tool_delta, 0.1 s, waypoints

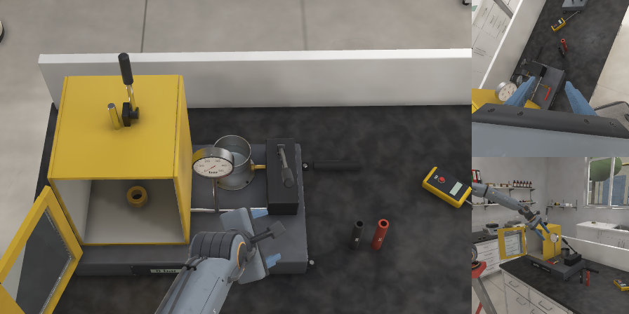R 44 1216 591, 32 80 51, 27 44 -86, 80. Camera 2469, -1 84 54, 100 2 0

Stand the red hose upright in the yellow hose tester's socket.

R512508527503504491500
